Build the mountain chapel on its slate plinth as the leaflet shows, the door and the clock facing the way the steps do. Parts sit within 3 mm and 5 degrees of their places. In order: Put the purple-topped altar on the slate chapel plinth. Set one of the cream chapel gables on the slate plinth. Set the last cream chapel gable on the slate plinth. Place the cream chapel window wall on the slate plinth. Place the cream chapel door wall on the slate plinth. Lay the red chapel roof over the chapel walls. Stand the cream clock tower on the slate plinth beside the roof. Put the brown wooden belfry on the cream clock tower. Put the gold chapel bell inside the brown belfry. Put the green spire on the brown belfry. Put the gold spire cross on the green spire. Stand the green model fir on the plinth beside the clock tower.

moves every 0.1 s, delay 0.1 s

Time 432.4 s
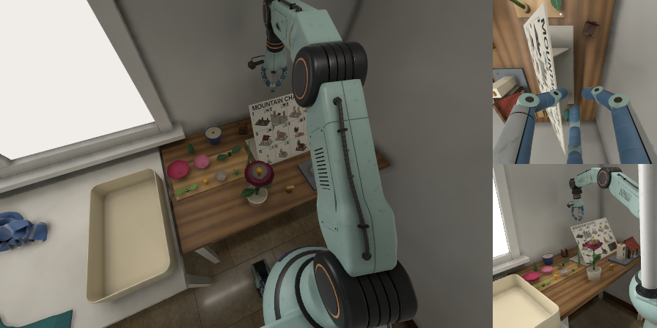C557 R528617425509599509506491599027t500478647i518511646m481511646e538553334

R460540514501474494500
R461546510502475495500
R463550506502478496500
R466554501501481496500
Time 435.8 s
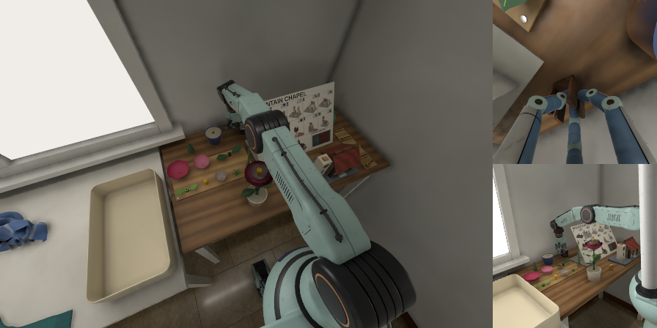C557 R493680429515597520440493579009t500489647i511507648m488506647e517596340

Rm506498499
Rm506497500
Rt500505498i493496497m507497496
Rt500510495i487493493m511494492
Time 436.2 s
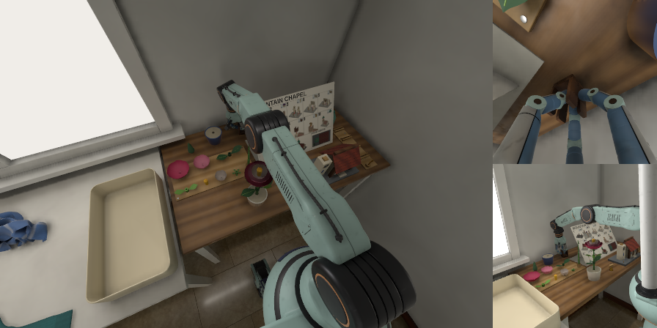C557 R493680429515597520440493579008t500487647i513507647m493503648e517596340

Rt500513493i482490490m515492488
hold
R500497500
R500492500
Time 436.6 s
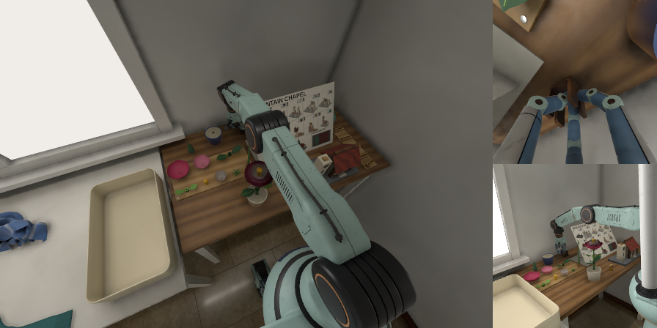C557 R493680429515597519440493579002t500491645i511506646m494501645e517596340

R500485500
R500480500
R500480500
R500485500
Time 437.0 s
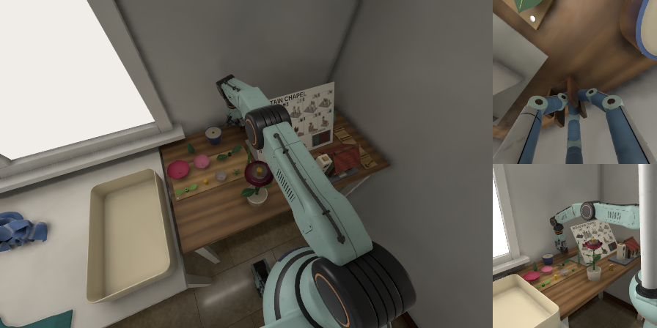C557 R493674429515597520440493579002t500491645i511506646m494501645e517591340

R500492500
R500497500
hold
hold
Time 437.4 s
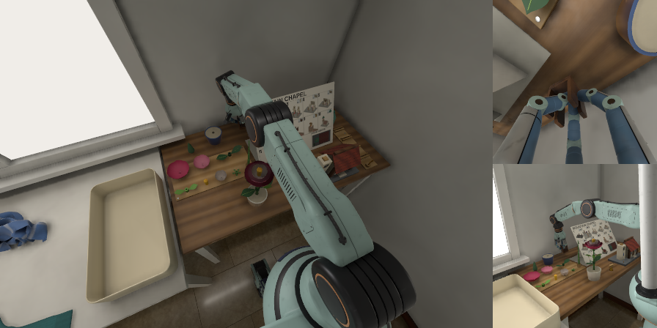C557 R493670429515597520440493579002t500491645i511506646m494501645e517588339

R502491501
R505479502
R509463503
R512450504499499500500
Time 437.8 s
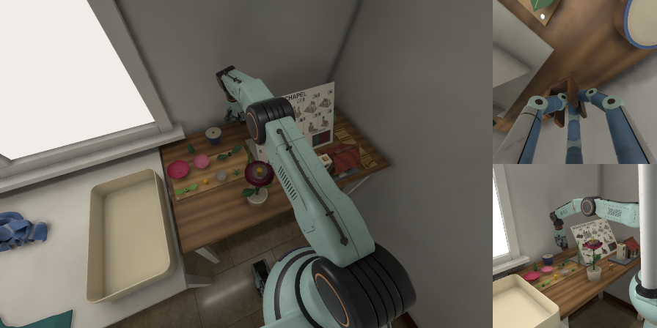C557 R495664430515597520440493579002t500491645i511506646m494501645e518585339

R515443504499498501500
R517440504
R518439503499499501500
R520440502499498501500
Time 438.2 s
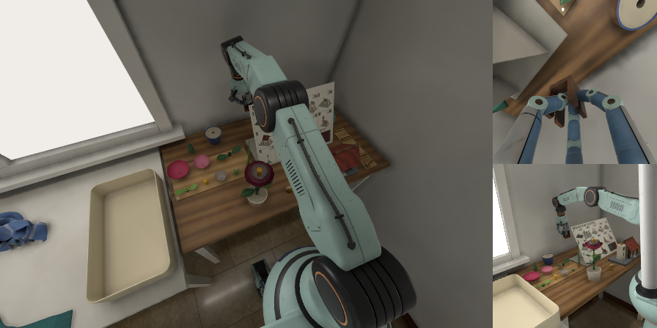C557 R501639432513597519438493578002t500491645i511506646m494501645e522573338

R523440499499497501500
R526442497499497501500
R529445494499497501500
R533448490499496501500
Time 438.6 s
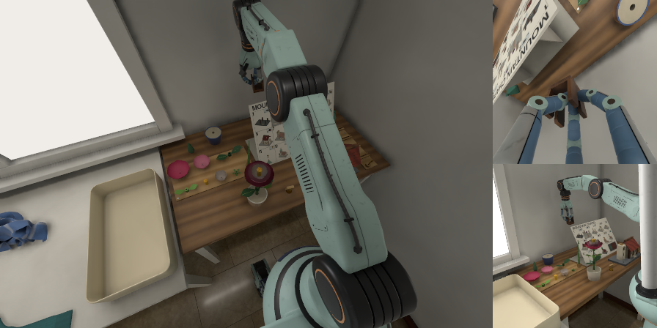C557 R512613431510598519435492576002t500491645i511506646m494501645e528563337

R538453484499496502500
R542461478499495503500
R547473471498494503500m514494491
R548487465498494502500
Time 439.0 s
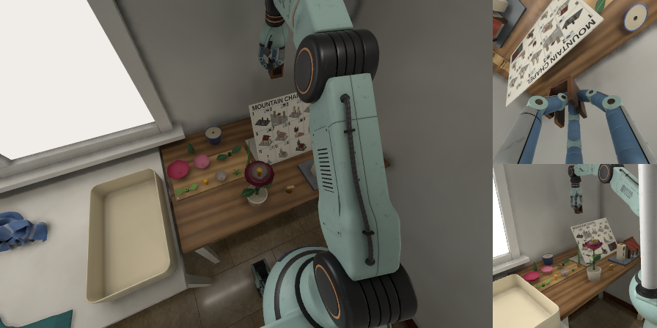C557 R529594423506598518430491571002t500491645i511506646m494501645e538545328

R546501461499495502500
R544512459499495502500
R541521458498496502500
R539528457498496502500
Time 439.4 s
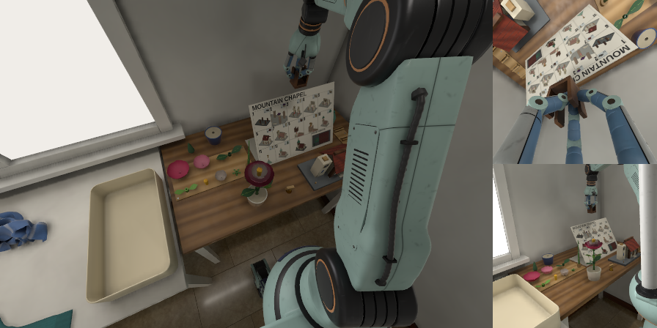C557 R549596406501598517425489565002t500491645i511506646m494501645e549525311

R535532458498496502500
R532535458498497501500
R530538459499498501500
R529540459499498501500
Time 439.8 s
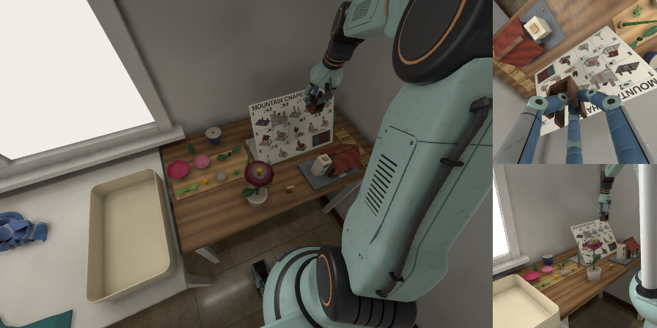C557 R564611388497599516422488561002t500491645i511506646m494501645e554517300

R527541460499498500500
R525542461499498500500
R523541463
R520539467499499500500
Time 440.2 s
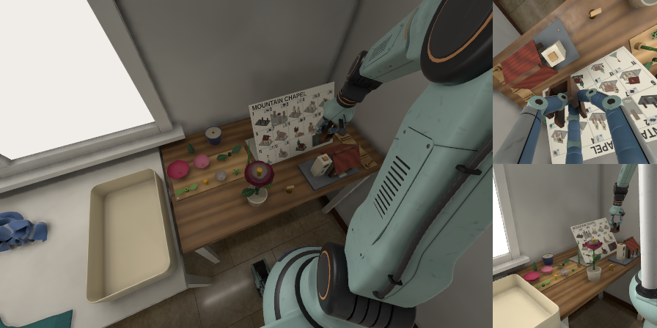C557 R576629371495599515420487558002t500491645i511506646m494501645e558515295

R515535476499499500500
R508528486
R503519494
R501511498
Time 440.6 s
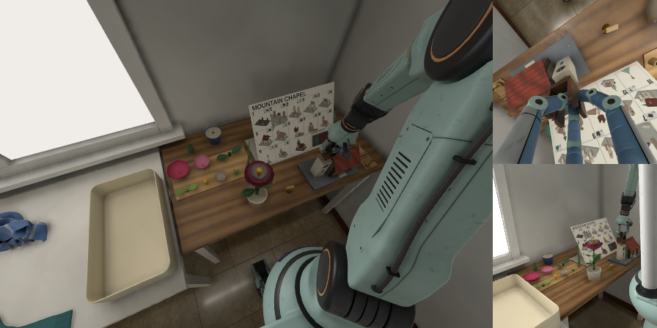C557 R581643362494599514419487558002t500491645i511506646m494501645e561517298

R500505499
hold
hold
hold
hold
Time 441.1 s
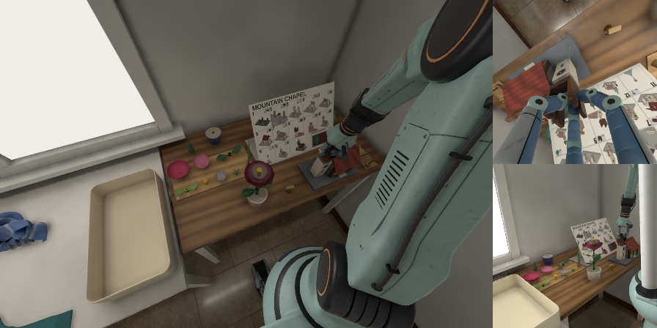C557 R581645362494599514419487558002t500491645i511506646m494501645e562518300

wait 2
R501501500500500501500
R501502501500501502500
R501503501
R500505500
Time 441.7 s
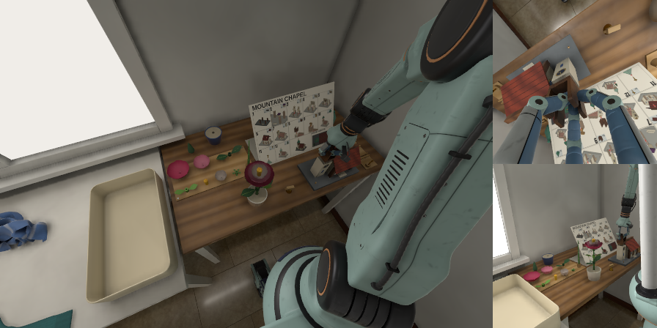C557 R582646362493599514420486558002t500491645i511506646m494501645e563519301

R500506499
R500507500
R500506500500499500500
R500505499
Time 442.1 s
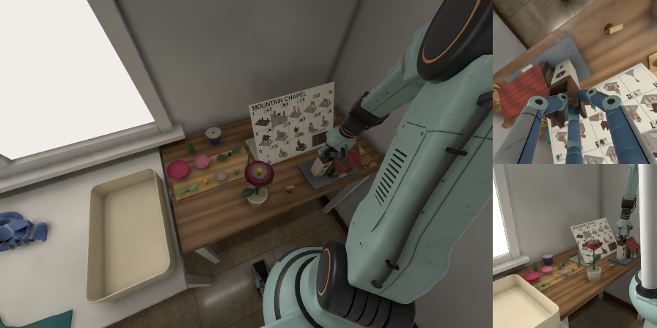C557 R582649362493599514420486558002t500491645i511506646m494501645e563520302

R500503499
hold
R500501500
hold
Rt500507496i487493493m511495493
Rt500502499i496498498m504498498
Rt500499500i501500500m499501500
Rt500497500i503502500m497502500
Rt500495500i504502500m496503500
